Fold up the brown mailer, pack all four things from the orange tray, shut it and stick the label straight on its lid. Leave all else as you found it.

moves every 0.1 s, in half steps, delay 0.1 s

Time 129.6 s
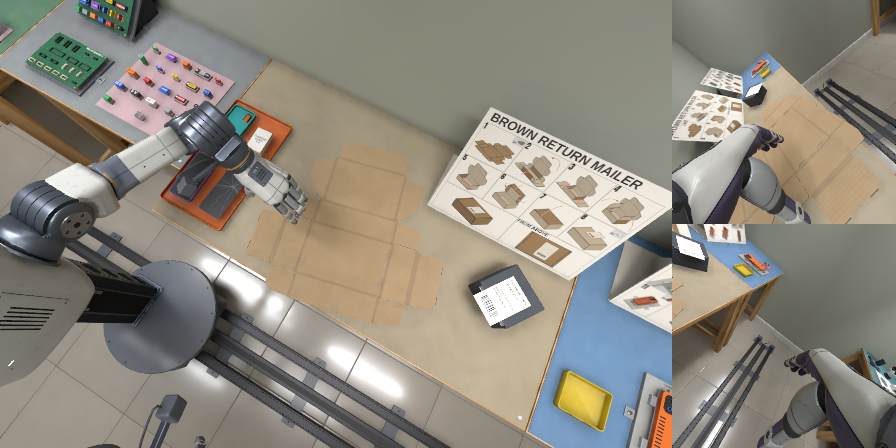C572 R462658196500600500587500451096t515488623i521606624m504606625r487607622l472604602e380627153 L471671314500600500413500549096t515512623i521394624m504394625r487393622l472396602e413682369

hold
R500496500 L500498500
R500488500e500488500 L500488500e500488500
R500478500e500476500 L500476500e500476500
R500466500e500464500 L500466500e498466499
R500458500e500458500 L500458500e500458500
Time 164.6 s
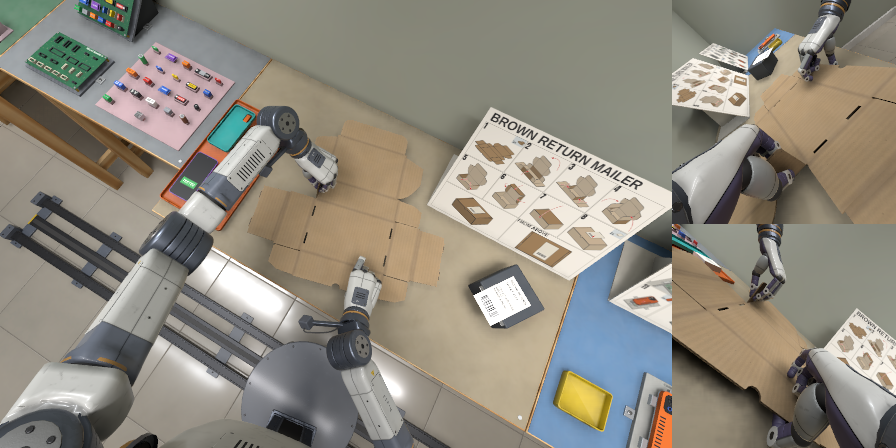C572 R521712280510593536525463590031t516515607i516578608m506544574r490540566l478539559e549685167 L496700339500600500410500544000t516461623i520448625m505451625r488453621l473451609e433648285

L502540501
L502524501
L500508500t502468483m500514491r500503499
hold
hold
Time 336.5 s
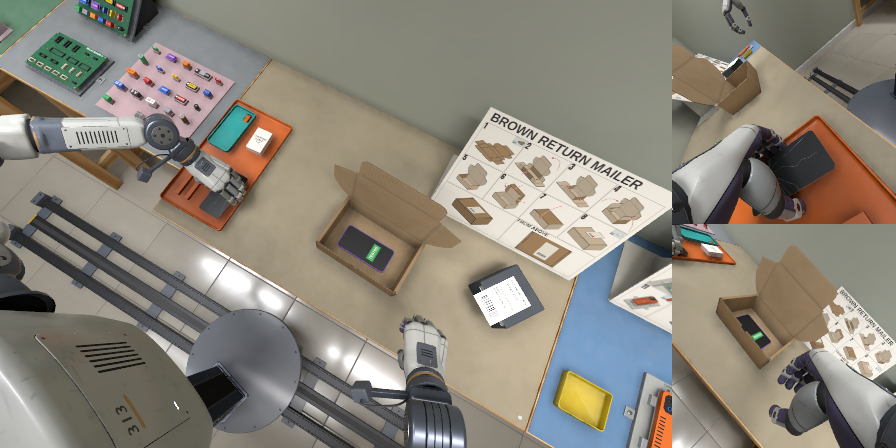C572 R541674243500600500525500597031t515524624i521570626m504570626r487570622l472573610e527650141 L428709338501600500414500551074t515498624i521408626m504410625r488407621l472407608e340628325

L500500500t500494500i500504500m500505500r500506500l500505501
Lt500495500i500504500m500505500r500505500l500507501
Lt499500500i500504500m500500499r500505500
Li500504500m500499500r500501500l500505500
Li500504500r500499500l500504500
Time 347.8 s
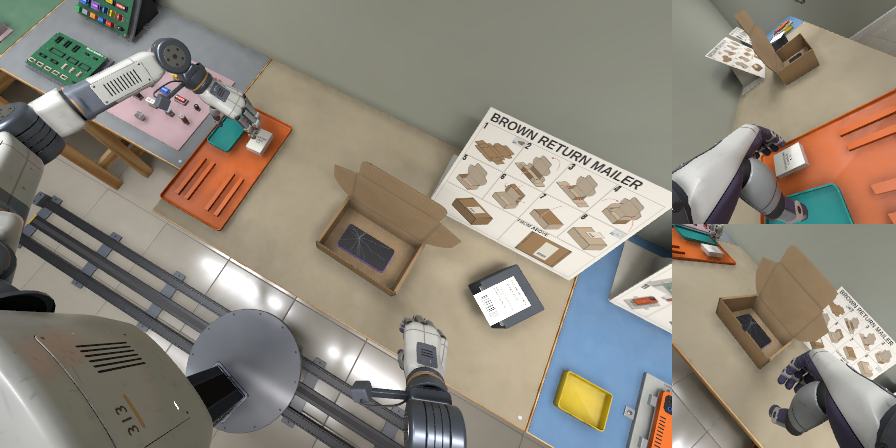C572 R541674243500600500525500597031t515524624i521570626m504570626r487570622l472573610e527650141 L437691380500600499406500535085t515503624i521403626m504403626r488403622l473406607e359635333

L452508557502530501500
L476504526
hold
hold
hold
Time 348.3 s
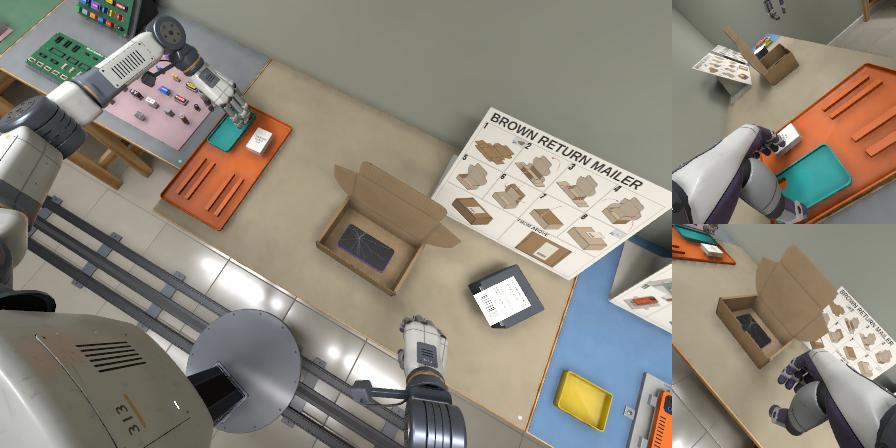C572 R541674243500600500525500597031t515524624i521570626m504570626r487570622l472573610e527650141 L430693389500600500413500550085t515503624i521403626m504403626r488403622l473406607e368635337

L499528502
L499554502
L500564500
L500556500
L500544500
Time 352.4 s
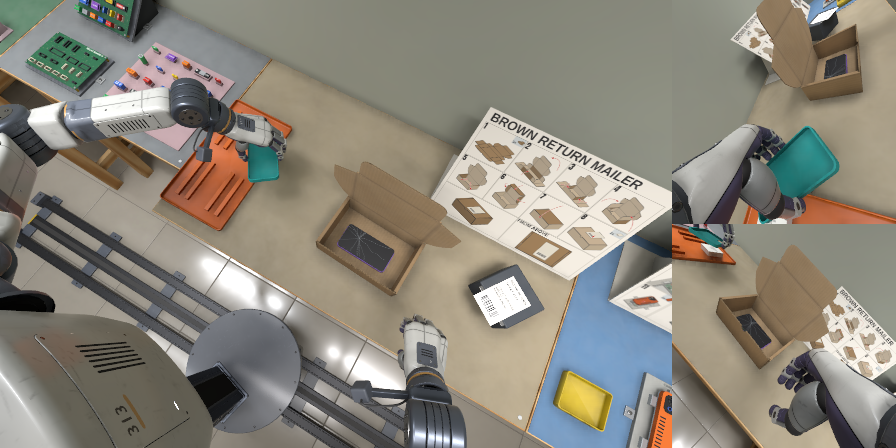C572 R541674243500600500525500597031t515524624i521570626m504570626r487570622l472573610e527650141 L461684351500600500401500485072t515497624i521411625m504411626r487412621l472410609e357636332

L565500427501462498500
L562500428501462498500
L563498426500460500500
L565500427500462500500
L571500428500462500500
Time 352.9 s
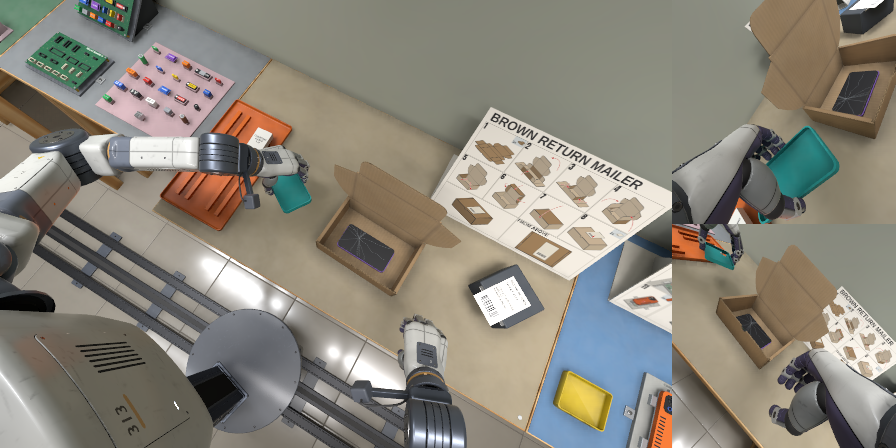C572 R541674243500600500525500597031t515524624i521570626m504570626r487570622l472573610e527650141 L478684332500600500412500452072t515497624i521411625m504411626r487412621l472410609e375650329

L579500430500464500500
L589500437500468500500
L595500442502472501500e627522460
L597502448502476501500e623508458
L597502452500478500500e615500452
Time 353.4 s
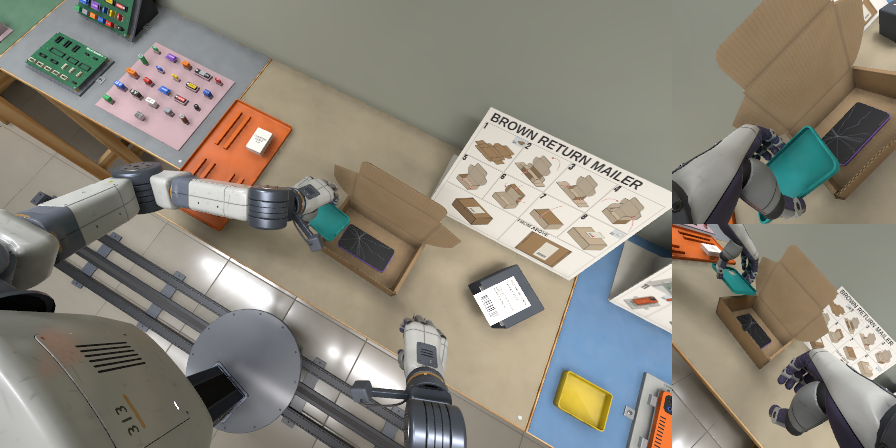C572 R541674243500600500525500597031t515524624i521570626m504570626r487570622l472573610e527650141 L499685314500600500431500428072t515497624i521411625m504411626r487412621l472410609e406662319

L595510456501480498500e604496447
L590522457501482498500e592494445
L578548465501488498500e568498449
L562568475
L536574486
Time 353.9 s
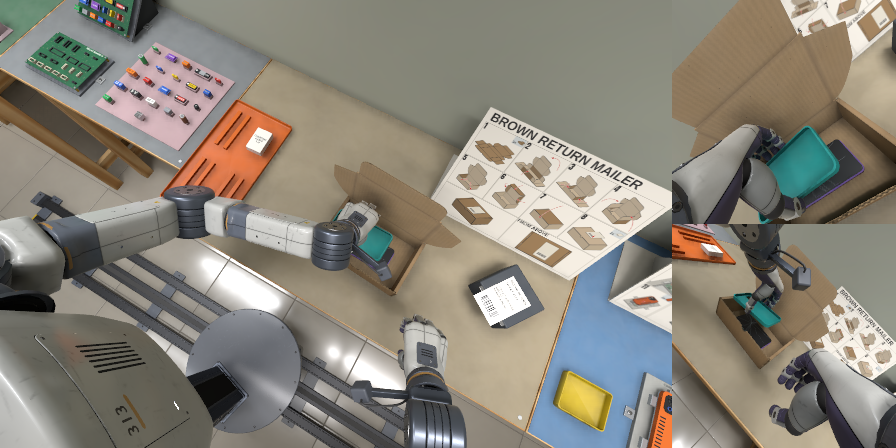C572 R541674243500600500525500597031t515524624i521570626m504570626r487570622l472573610e527650141 L524690302500600500444500417072t515497624i521411625m504411626r487412621l472410609e432661306

L514572494
L503558499
L500544500
L500524500500500500500
hold
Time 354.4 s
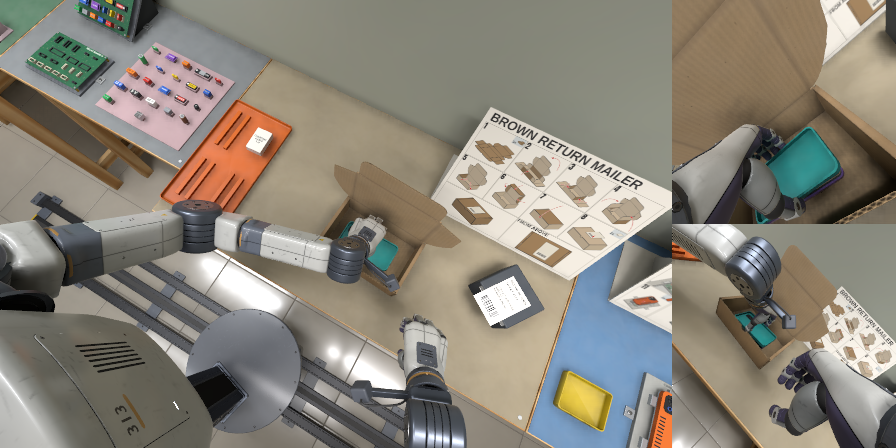C572 R541674243500600500525500597031t515524624i521570626m504570626r487570622l472573610e527650141 L529706300500600500444500417072t515497624i521411625m504411626r487412621l472410609e433664299

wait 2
Lt500493500i500503500m500502499r500501500
Lt499500500i499500500m500500501r500501500
Lt500502500i500498500m500498500r500498500l500498499
Lt500504500i500496500m500496500r500496500l500496498
Lt500505500i501493500m500493500r500492500l500493497
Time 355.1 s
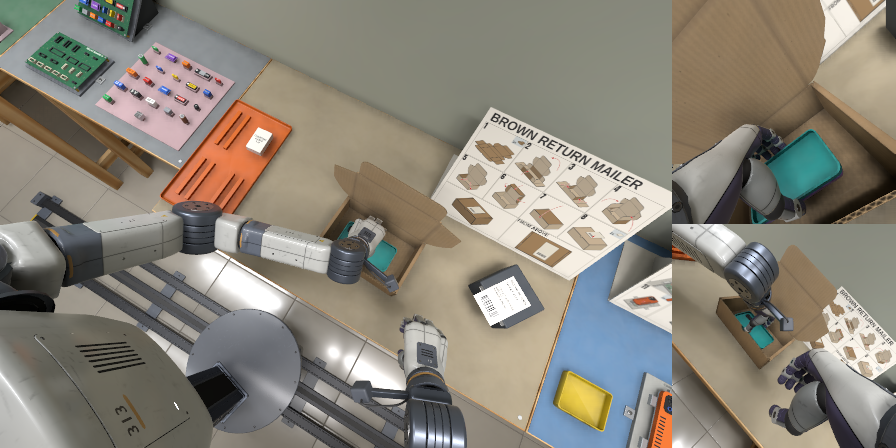C572 R541674243500600500525500597031t515524624i521570626m504570626r487570622l472573610e527650141 L529707300500600500445500417075t515499624i520410625m504410626r487411621l472410609e433665299

Li500495500r500493500
Lt500501500m500497500
Ll499496498
hold
L500504500
hold
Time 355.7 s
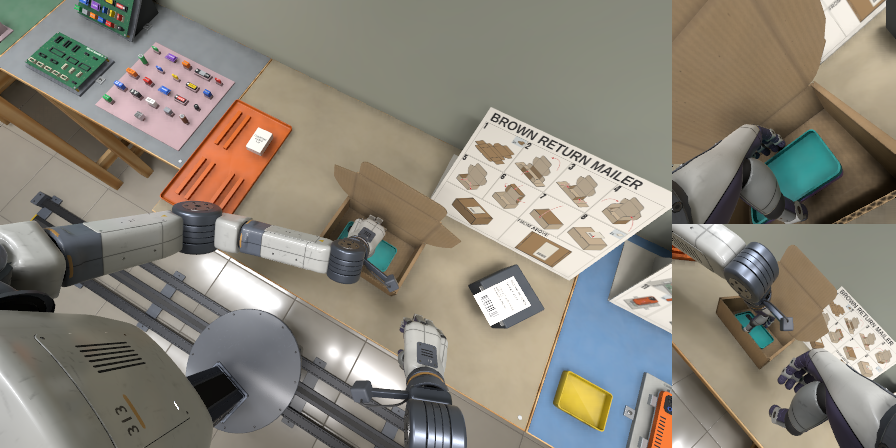C572 R541674243500600500525500597031t515524624i521570626m504570626r487570622l472573610e527650141 L529707300500600500445500417085t515504624i521403625m504403626r487403621l473406607e433665299

L500506500
L500490500
L500466500
L498438499e509484518
L495418497
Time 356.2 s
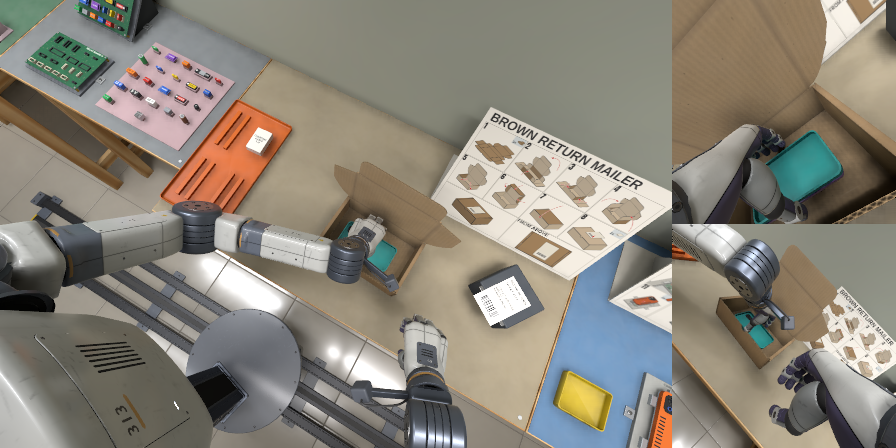C572 R541674243500600500525500597031t515524624i521570626m504570626r487570622l472573610e527650141 L529705300500600500445500417085t515504624i521403625m504403626r487403621l473406607e433664300

L474420507500504500500
L441440524499510502500
L415464541499516502500
L403480548500518500500e403506561
L402488550500518500500e395500560
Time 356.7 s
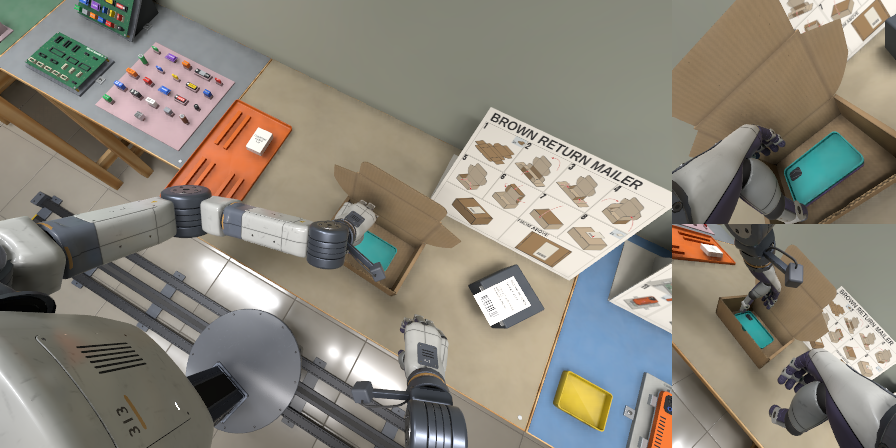C572 R541674243500600500525500597031t515524624i521570626m504570626r487570622l472573610e527650141 L518688305500600500439500421085t515504624i521403625m504403626r487403621l473406607e426663309

L402490550499518502500e389494552
L405490551499522502500e385486548
L407494557499528502500e379474547
L418500562499532502500
L431504567500534500500
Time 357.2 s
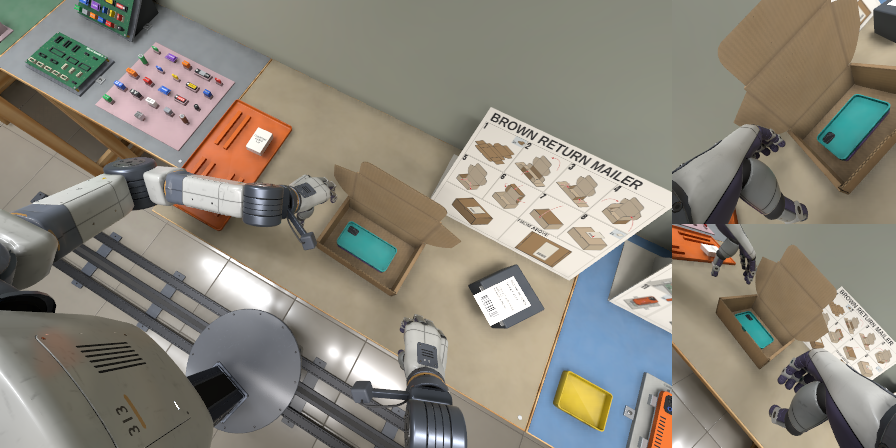C572 R541674243500600500525500597031t515524624i521570626m504570626r487570622l472573610e527650141 L492685318500600500425500434085t515504624i521403625m504403626r487403621l473406607e396660323

L444508568498536499500
L454508566497538501500
L457508566499538502500
L458508566500538500500
L457510566500538500500
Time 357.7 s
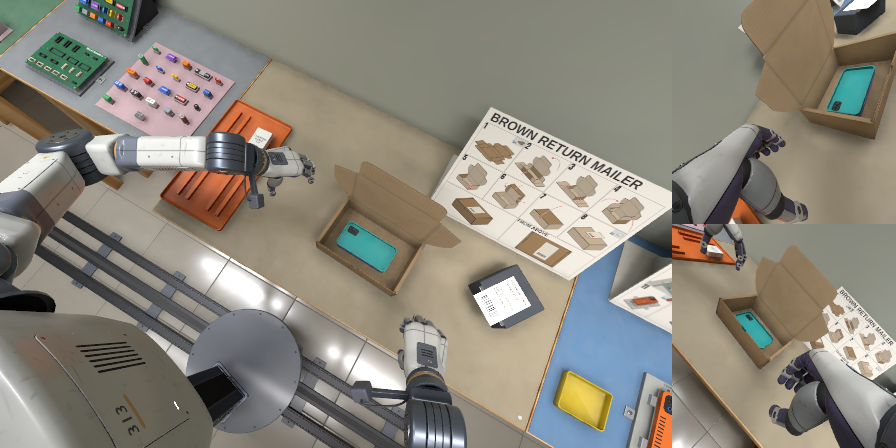C572 R541674243500600500525500597031t515524624i521570626m504570626r487570622l472573610e527650141 L478687336499600500407499463085t515504624i521403625m504403626r487403621l473406607e373648331

L457510566500538500500
L457510566500538500500
L457508564500538500500
L457508564500538500500
L457510566500538500500
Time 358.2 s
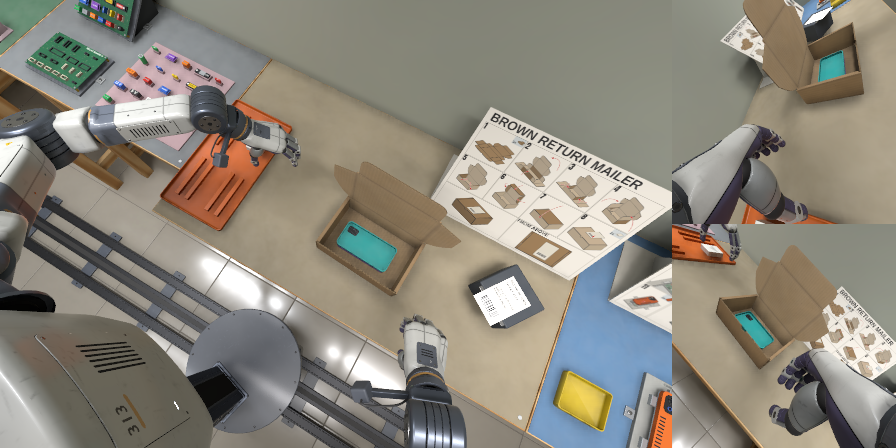C572 R541674243500600500525500597031t515524624i521570626m504570626r487570622l472573610e527650141 L466689353499600500400499497085t515504624i521403625m504403626r487403621l473406607e363638334

L457510564500538500500
L460508563500540500500
L457508564500540500500
L457508566500538500500
L466508550500530500500
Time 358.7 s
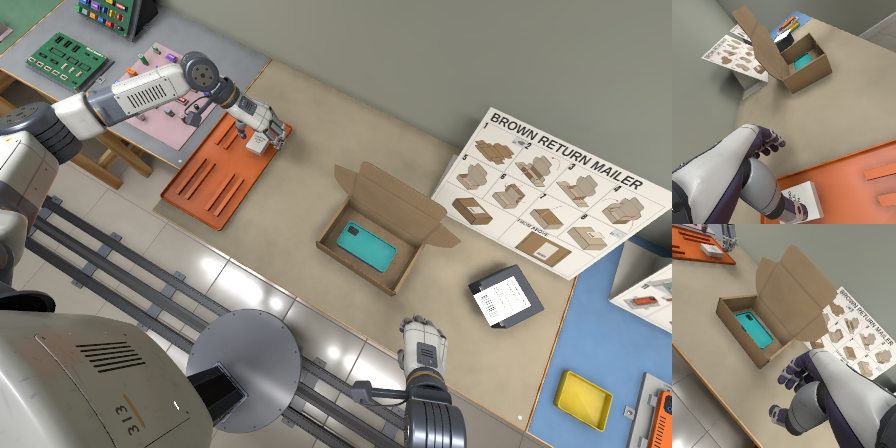C572 R541674243500600500525500597031t515524624i521570626m504570626r487570622l472573610e527650141 L455691371500600500405500531085t515504624i521403625m504403626r487403621l473406607e367637335

L486504524500516500500
L497500505
hold
hold
L500528500t500487501i500512500m500511500r500513500l500506502
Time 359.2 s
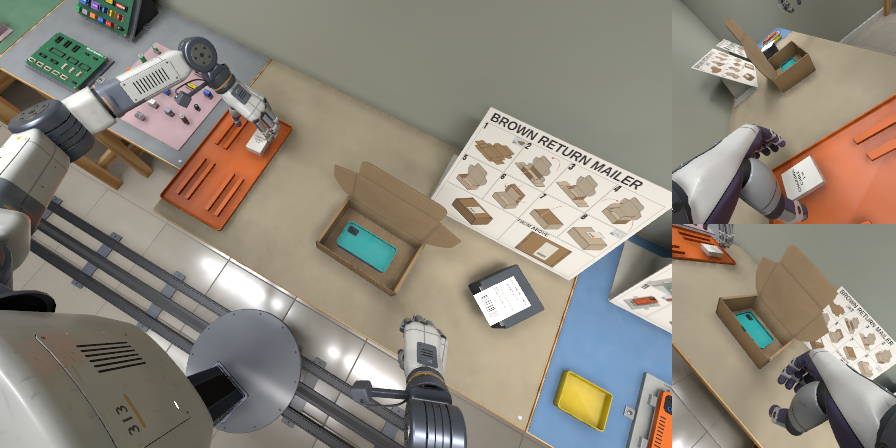C572 R541674243500600500525500597031t515524624i521570626m504570626r487570622l472573610e527650141 L451692377500600500410500544085t515504624i521403625m504403626r487403621l473406607e371637337

L500554500500502500500
L502564501t500496500i500501500m500501500r500504500l500503501
L502556501t500496500i501500500m500500499r500502500l499500499
L500544500t500498500i500503500m500504500l499499499
L498530499i500503500m500505500
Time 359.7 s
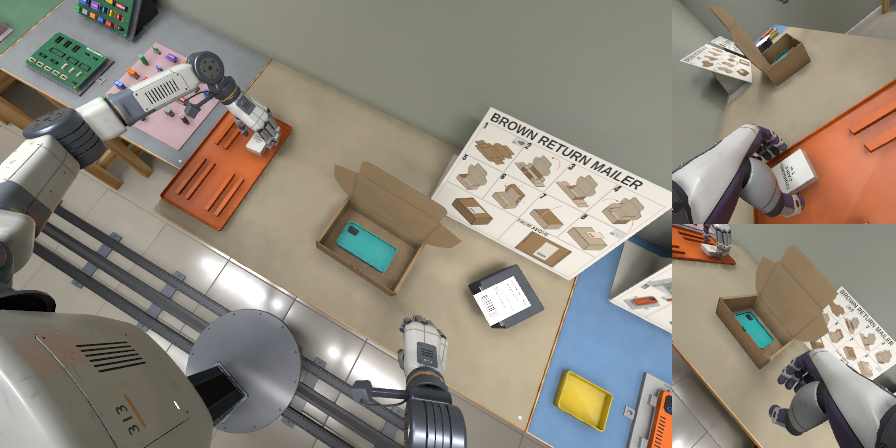C572 R541674243500600500525500597031t515524624i521570626m504570626r487570622l472573610e527650141 L451704377500600499411500545068t515494625i521411626m504410626r487412621l473415610e375642335

L500514500t500500499i499500500m500501500
Lt500494500i500502500m500501500
Lt500499500i500501500
Lt500494500i500504500m500504500l499496498
Lt500496500i500504500m500505500r500505500l499497498
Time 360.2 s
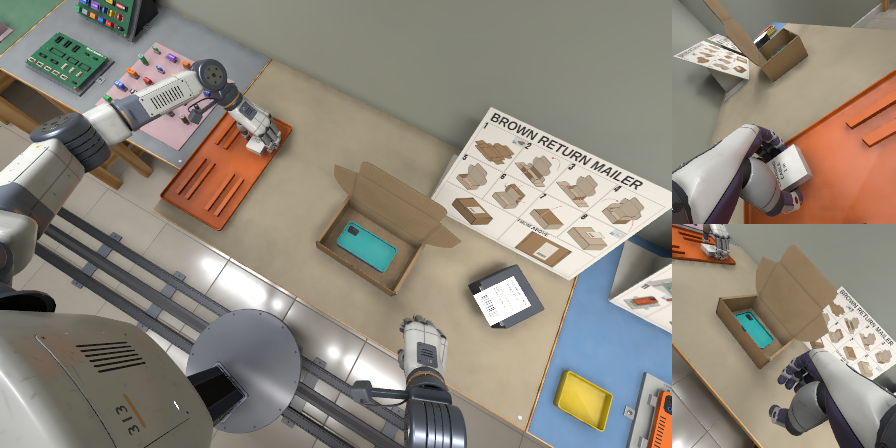C572 R541674243500600500525500597031t515524624i521570626m504570626r487570622l472573610e527650141 L451708377500600500410500545058t515488625i521415626m504415625r487415621l473417611e376643334

Li500504500m500505500l499497498
Lt500496500i500504500m500505500r500505500l499497498
Li500505500m500505500r500505500l499497498
Lt500496500i500505500m500505500r500505500l499497498
Lt500501500i500506500m500501500r500505500l499497498
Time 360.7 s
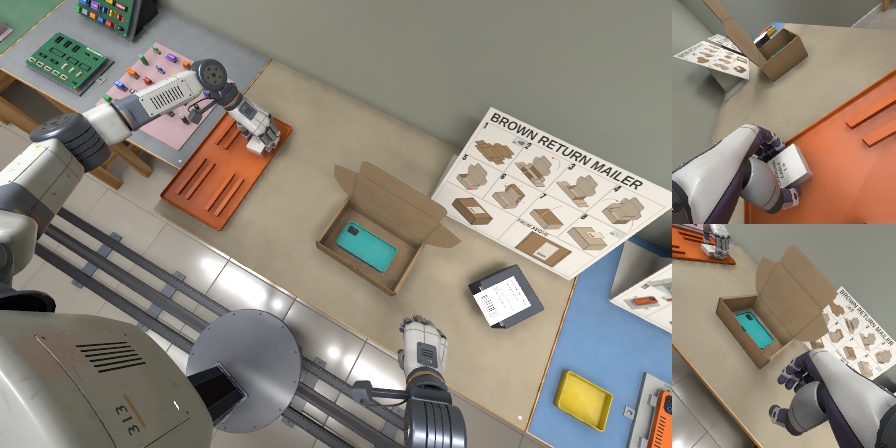C572 R541674243500600500525500597031t515524624i521570626m504570626r487570622l472573610e527650141 L451708377500600500410500545047t515483625i521421626m504422626r487421621l473417611e376643335

Lt500497499i500502499m500501499r500505500l499492498
Lt500491498i500502499m500501499
Lt501485497i500504499m500503499r500501500
Lt500486498i500505500
Li500507499m500504499r501502500
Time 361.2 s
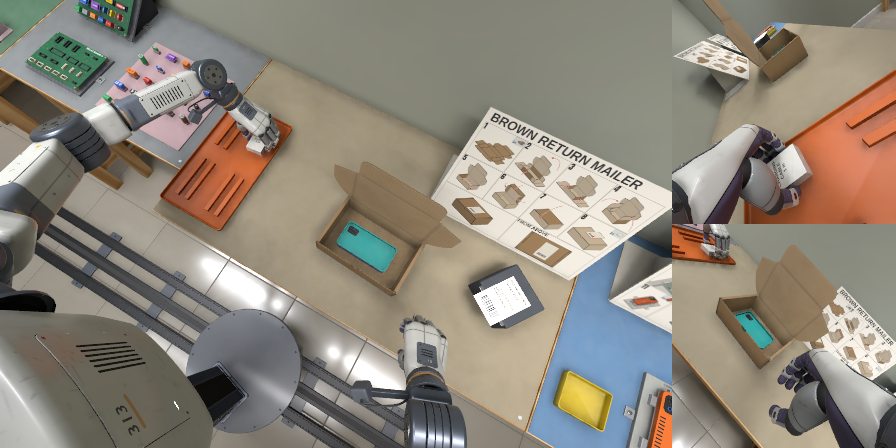C572 R541674243500600500525500597031t515524624i521570626m504570626r487570622l472573610e527650141 L451708377500600500410500545044t516482624i521423625m504424625r487425622l472410609e376643335

hold
hold
hold
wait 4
L500498500
L500486500e493488505
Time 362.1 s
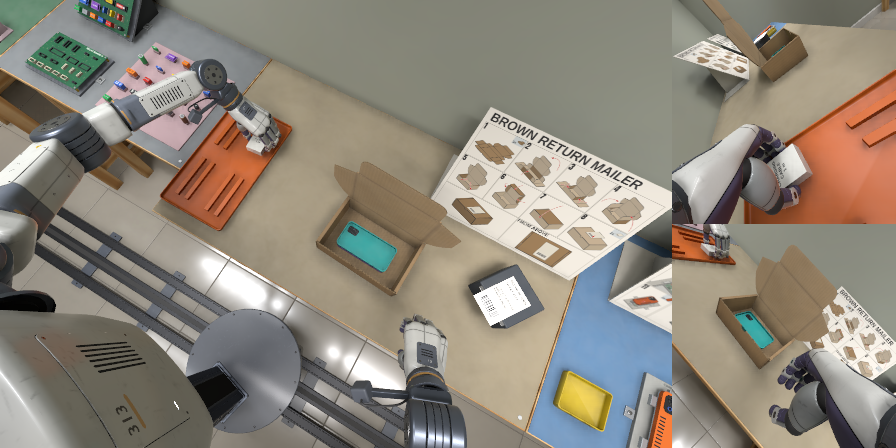C572 R541674243500600500525500597031t515524624i521570626m504570626r487570622l472573610e527650141 L451708377500600500410500545043t516482624i521424625m504424625r488425622l472410609e376643335

L500470500
L500450500
L500440500
L500458500
L500484500
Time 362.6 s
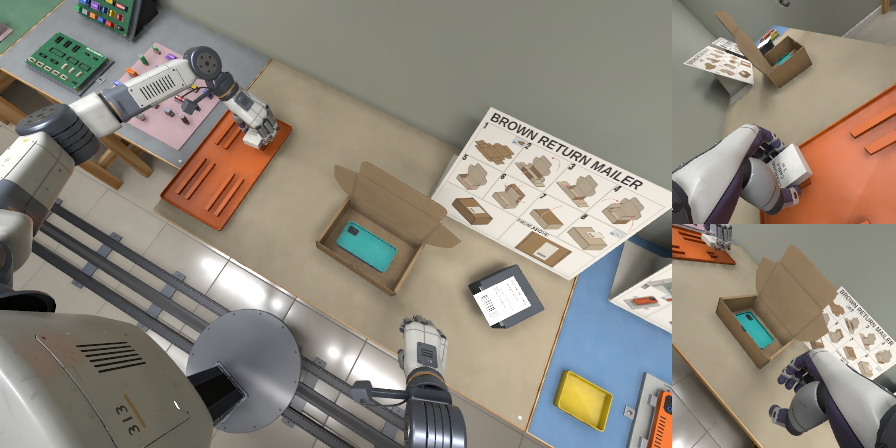C572 R541674243500600500525500597031t515524624i521570626m504570626r487570622l472573610e527650141 L451697377500600500411500545043t516482624i521424625m504424625r488425622l472410609e373639336

hold
hold
L504462497500498500500
L508428488500494500500
L520432468500480500500
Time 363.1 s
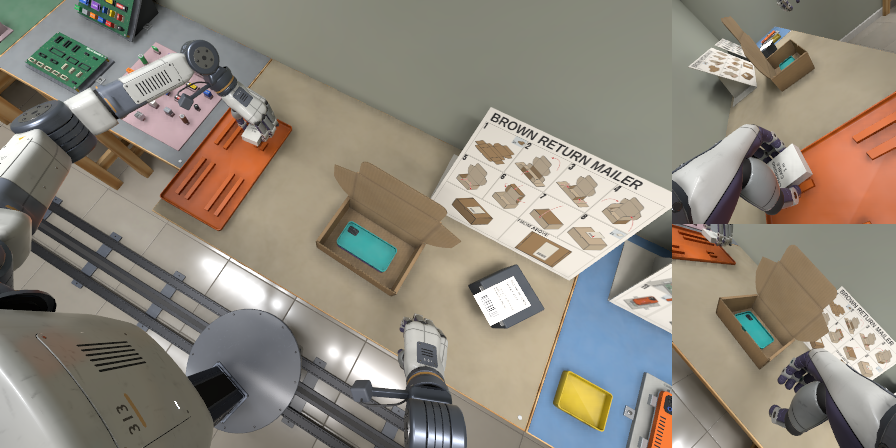C572 R541674243500600500525500597031t515524624i521570626m504570626r487570622l472573610e527650141 L451691377500600500410500544043t516482624i521424625m504424625r488425622l472410609e372638337

L534464445500468500500
L541486435500462500500
L543496434500462500500t498488498r500503499
L544500433500462500500e484494497
L544500433500462500500e492498498
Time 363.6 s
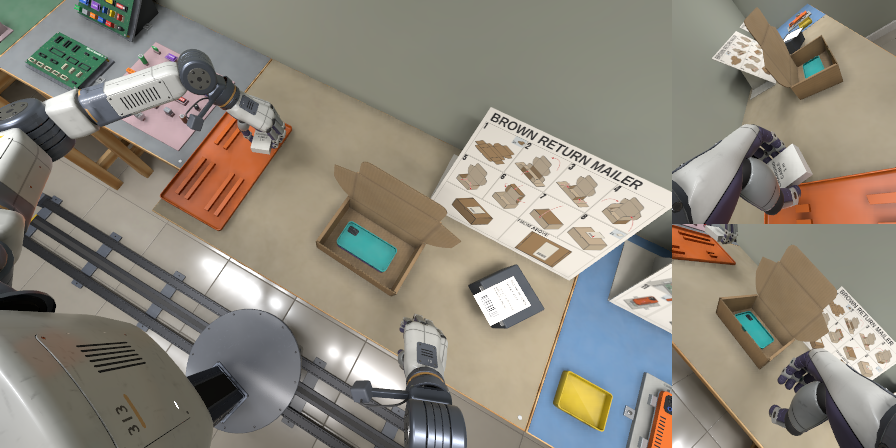C572 R541674243500600500525500597031t515524624i521570626m504570626r487570622l472573610e527650141 L461684363500600500401499516043t515482624i521424625m504424625r488425622l472410609e364635335

L543500434498460499500
L544502433498460499500
L543500434499460497500
L543500434500462500500
L543500434500462500500
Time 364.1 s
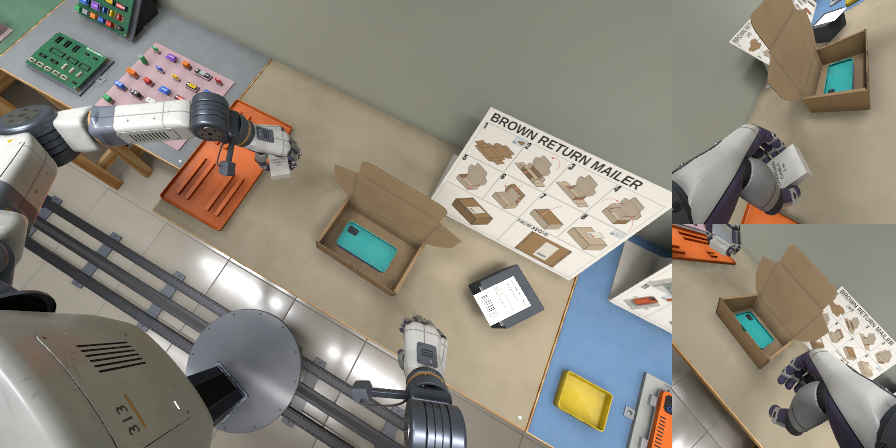C572 R541674243500600500525500597031t515524624i521570626m504570626r487570622l472573610e527650141 L472684345500600500402500480043t515482624i521424625m504424625r487425622l472410609e365638335

L543500434500460500500
L543500434500460500500
L545500435500462500500
L550500435501462498500
L559500435500462500500t500488498r500502499
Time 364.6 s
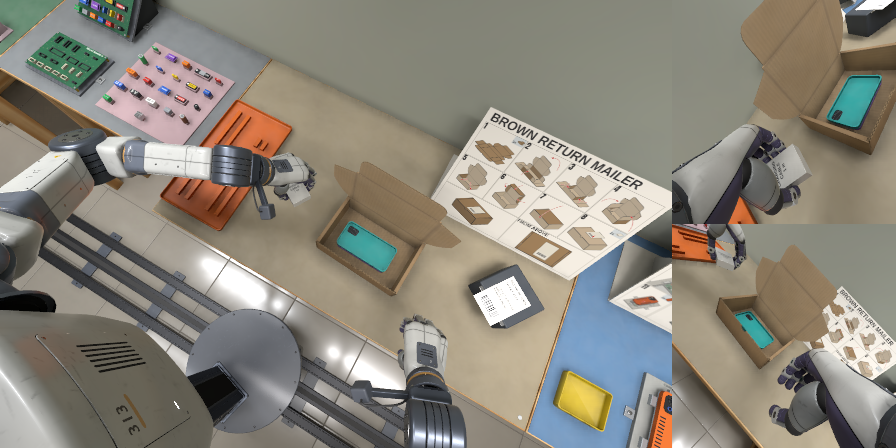C572 R541674243500600500525500597031t515524624i521570626m504570626r487570622l472573610e527650141 L483684327500600500415500448043t515482624i521424625m504424625r487425622l472410609e379650331

L574500436500464500500
L589500437502466501500
L597500443502470501500e629518455
L599502448500476500500e623504454
L599506453500478500500
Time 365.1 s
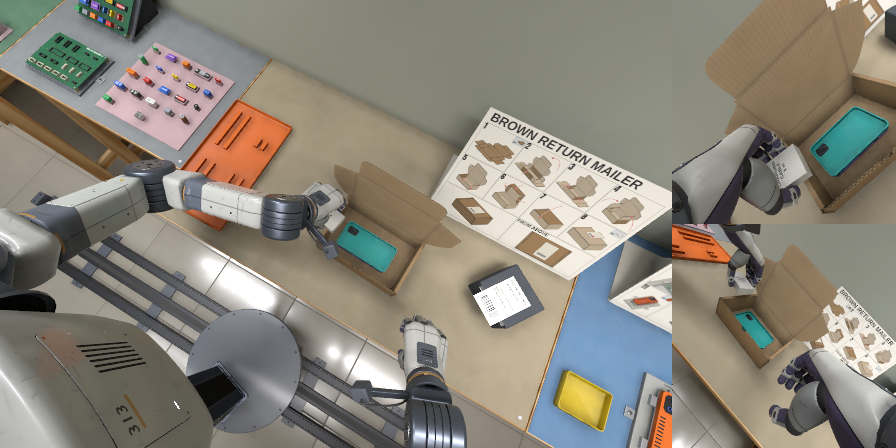C572 R541674243500600500525500597031t515524624i521570626m504570626r487570622l472573610e527650141 L505685311500600500435500424043t515482624i521424625m504424625r487425621l472410609e409660321

L596514454500480500500
L587534460501486498500
L571556468501494498500
L546570480
L520570492e506510479
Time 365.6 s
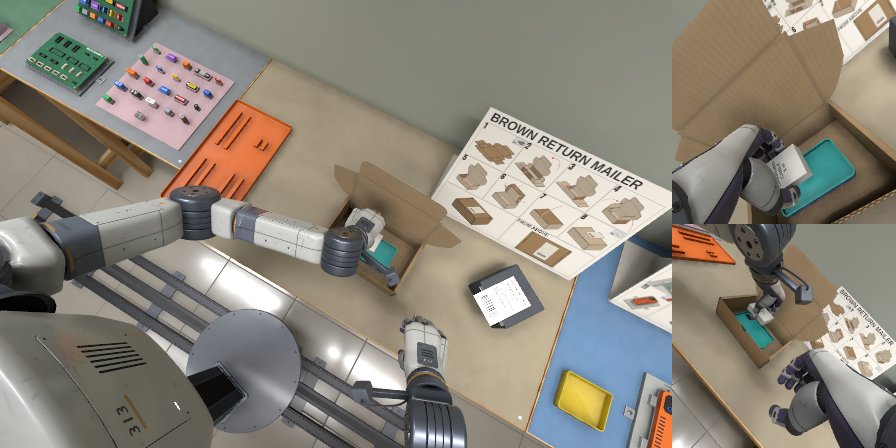C572 R541674243500600500525500597031t515524624i521570626m504570626r487570622l472573610e527650141 L527693301500600500445500417043t515482624i521424625m504424625r487425621l472410609e434660306

L504560500e495510491
L499544502
L499526502
hold
L500500500
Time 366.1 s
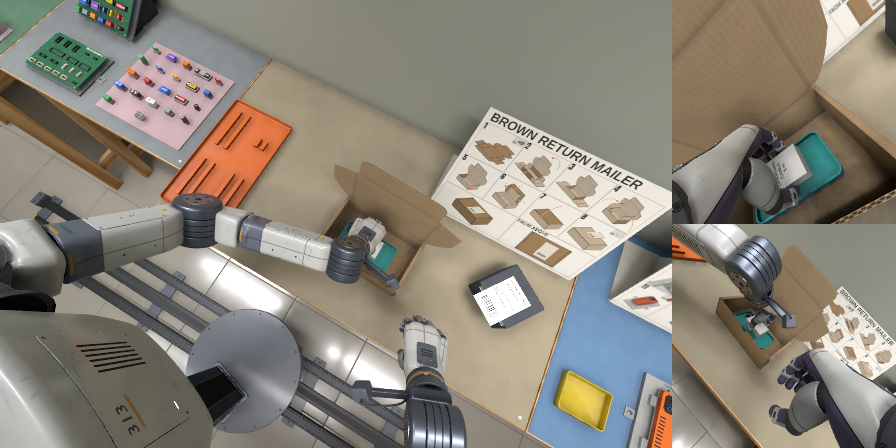C572 R541674243500600500525500597031t515524624i521570626m504570626r487570622l472573610e527650141 L529705300500600500444500417043t515482624i521424625m504424625r487425621l472410609e434662302

hold
Lt501491499i500504500m501503500r500501500
Lt500497500i500501500m500501500
Lt500501500i500499500m500499500r500499500l500499500
Lt499503500i500497500m500497500r500497500l500497499
Lt500505500i500495500m500495500r500495500l500495498
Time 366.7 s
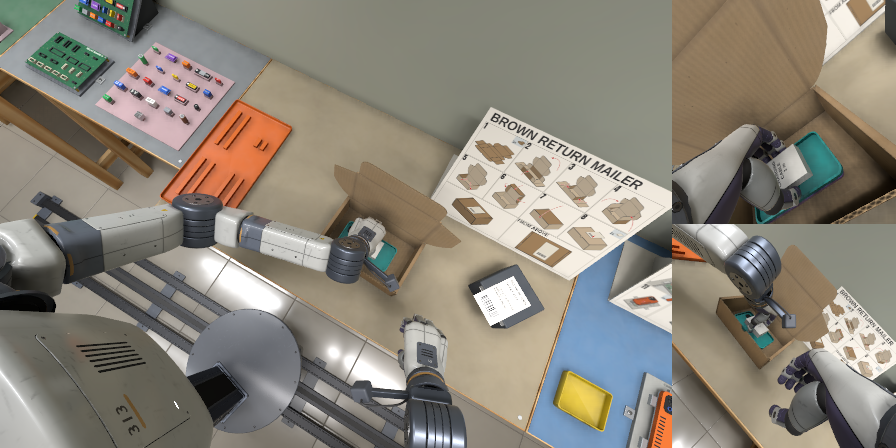C572 R541674243500600500525500597031t515524624i521570626m504570626r487570622l472573610e527650141 L529705300500600500444500417046t515484624i521423625m504423625r487424621l472409609e434662302

Lt500507500i500493500m500493500r500492500
Lt500509500i500492500l500501500
Lt500509500i500492500m500496500l500504501
Li500497500
Lt500501500i500501500l500503500
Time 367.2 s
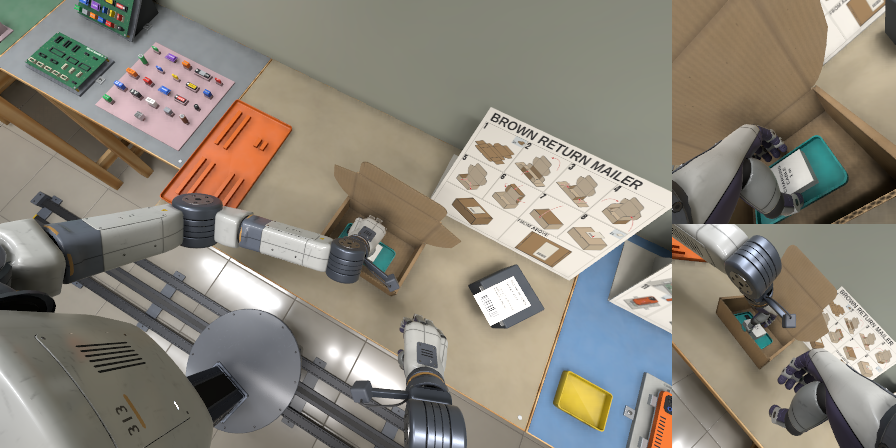C572 R541674243500600500525500597031t515524624i521570626m504570626r487570622l472573610e527650141 L529705300500600500444500417063t515492624i521414625m504416625r487415621l473412609e434662302

Lt500499500i500502500l500503500
L500502500l500503500
L500504500t500498500l499496498
L500504500
L500500500l498494498
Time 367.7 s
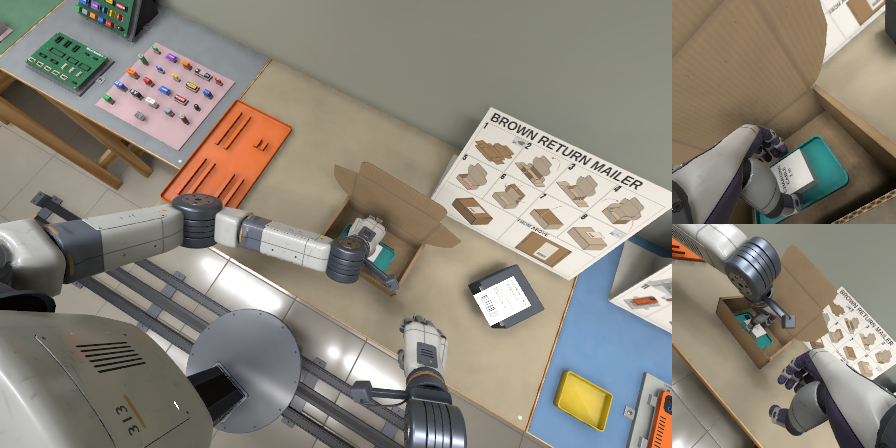C572 R541674243500600500525500597031t515524624i521570626m504570626r487570622l472573610e527650141 L529705300500600500444500417061t515492624i521415625m504415625r487415621l474418611e434663302

L500480500
L500456500
L496432498
L487422498
L461424503496502496500e477492533
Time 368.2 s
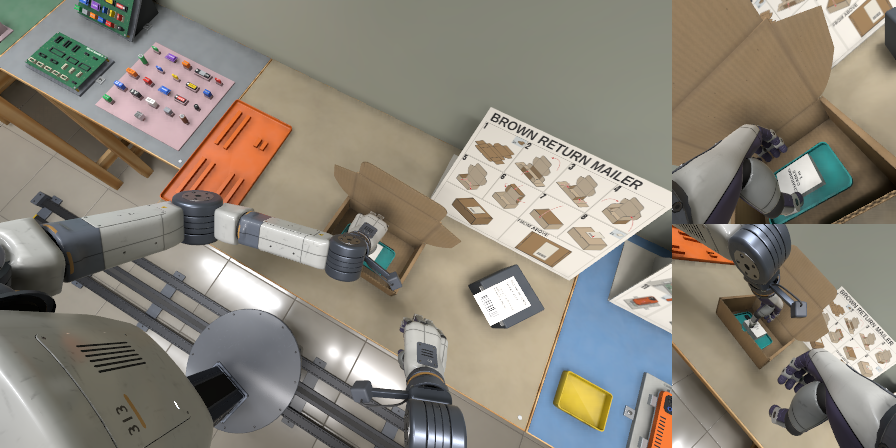C572 R541674243500600500525500597031t515524624i521570626m504570626r487570622l472573610e527650141 L528695300501600500444500417061t515491624i521415625m504415625r487415621l473417611e435661304

L434434512493504492500e444502546
L412446519492506489500e421510548
L407452521490506488500e409512544
L404456522488506488500
L405456525488506488500
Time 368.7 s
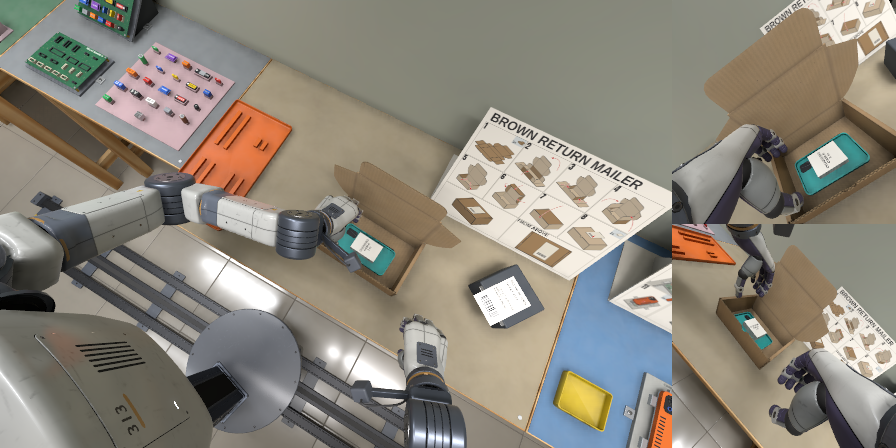C572 R541674243500600500525500597031t515524624i521570626m504570626r487570622l472573610e527650141 L509679304509599493441500419061t515491624i521415625m504415625r487415621l473417611e420662314

L408458533489508486500
L412462543487508485500
L414470556486506484500e373480531
L419476565484506483500
L423478571484506483500
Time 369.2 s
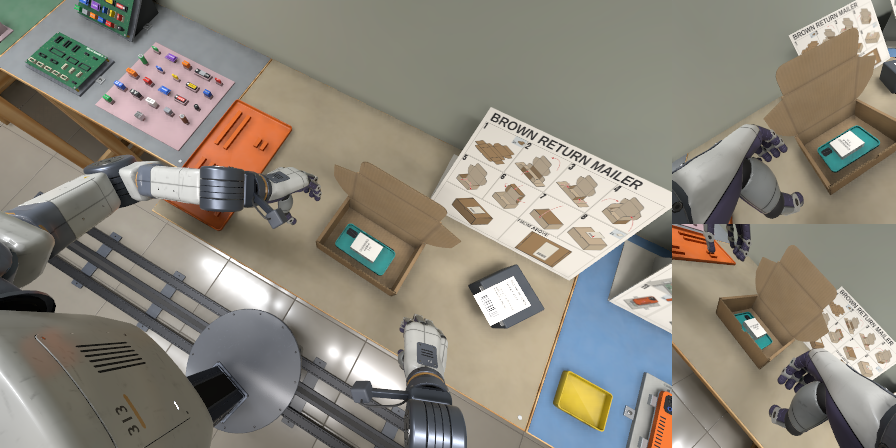C572 R541674243500600500525500597031t515524624i521570626m504570626r487570622l472573610e527650141 L486669315523596481436500423061t515491624i521415625m504415625r487415621l473417611e390661323

L426478573484506483500
L426478573483506480500
L426478573483506480500
L425478575484506483500
L432480569484504483500
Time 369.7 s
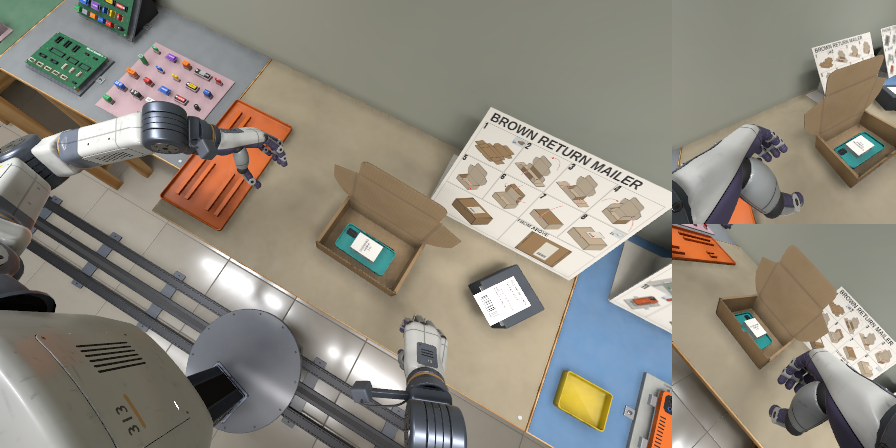C572 R541674243500600500525500597031t515524624i521570626m504570626r487570622l472573610e527650141 L467663334536587466432500427061t515491624i521415625m504415625r487415621l473417611e356647325

L459486542490502488500
L486494515
hold
hold
hold
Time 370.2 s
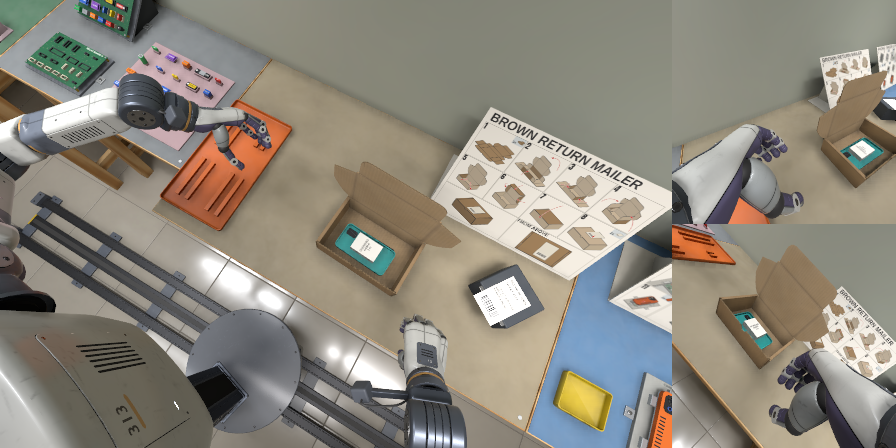C572 R541674243500600500525500597031t515524624i521570626m504570626r487570622l472573610e527650141 L460660341541582461431500428061t515491624i521415625m504415625r487415621l473417611e343637323

L498502499
R500494500 L498496499
R500482500e500482500 L500482500e500484500
R500466500e500464500 L502466501e501466498
R500458500e498456499 L500458500e501456498
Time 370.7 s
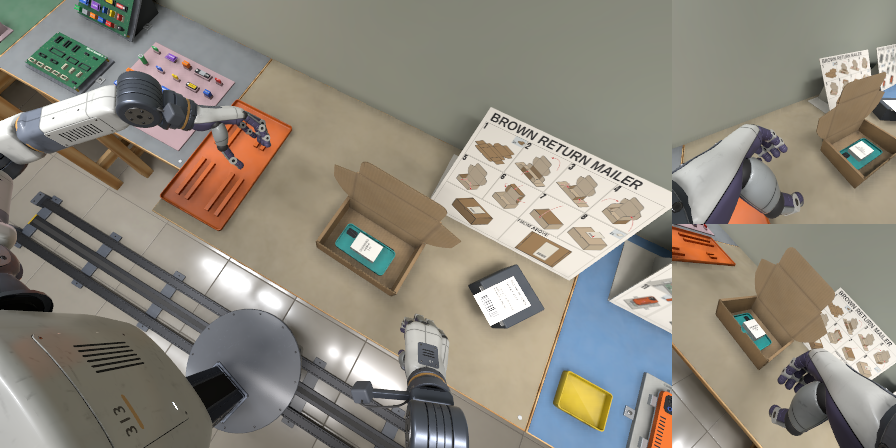C572 R541671243500600500525500597031t515524624i521570626m504570626r487570622l472573610e527649141 L460657341541582460431500428061t515491624i521415625m504415625r487415621l473417611e343636323

R500464500e498460499 L498464499e499460497
R500476500e498474499 L500476500e498474499
hold
hold
hold
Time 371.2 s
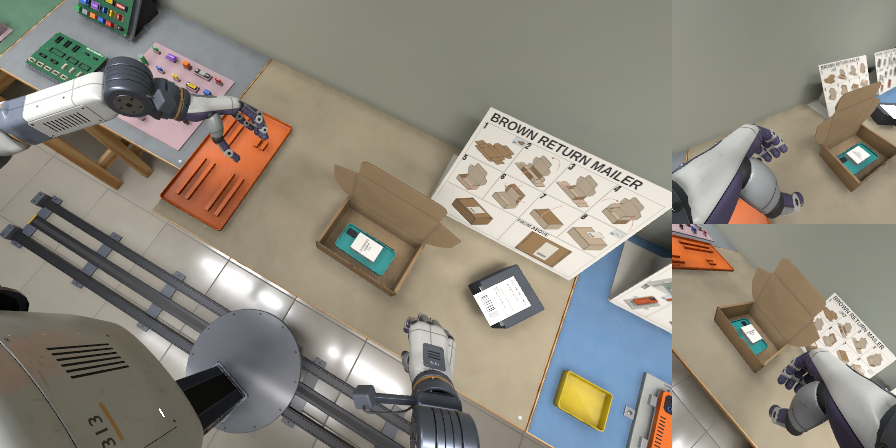C572 R541665243500600500525500597031t515524624i521570626m504570626r487570622l472573610e527640141 L460651341541582460431500428061t515491624i521415625m504415625r487415621l473417611e343628323

hold
hold
B501497501
B504488505
B507474510
B510459515
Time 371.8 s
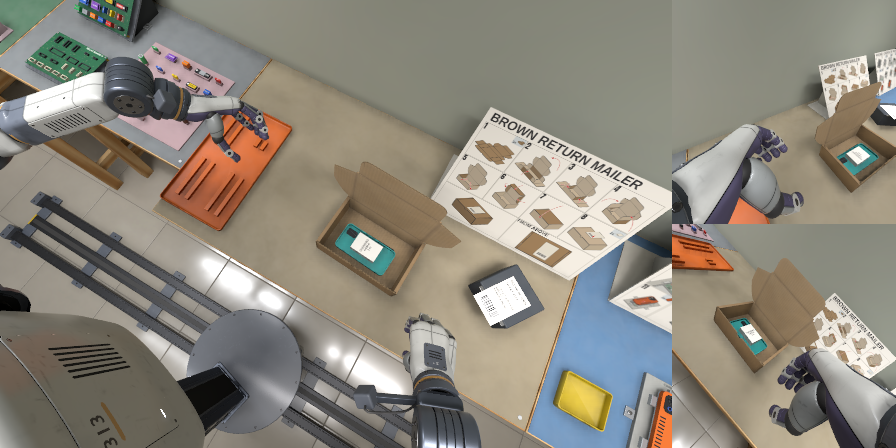C572 R542664243500600500524500597031t515524624i521570626m504570626r487570622l472573610e529641141 L460651341542582461431500428061t515491624i521415625m504415625r487415621l473417611e345628322

B512449518
B513442520
B513440521
B512443521
B509450518
